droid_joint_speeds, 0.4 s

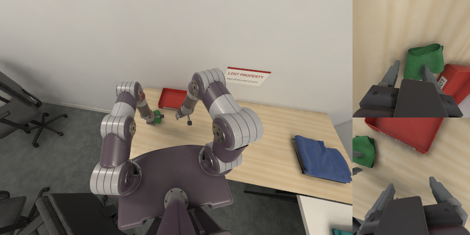R joints -8 13 65 87 40 -2 -47, 420 -143 914, 27 2 -96, 24 -97 5, 94. L joints -13 71 7 98 -7 -12 92, 474 87 799, 26 -9 -96, 92 -30 27, 61. Torso joints 808. Base. Camera 7 -12 1665, 47 -9 -88, -18 -98 0

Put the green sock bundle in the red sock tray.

[0.00, 0.00, 0.00, 0.00, 0.00, 0.00, 0.00, 0.00, 0.00, 0.11, 0.01, -0.10, 0.01, -0.02, -0.01, 0.35, 0.000, 0.000, 0.000, 0.000]
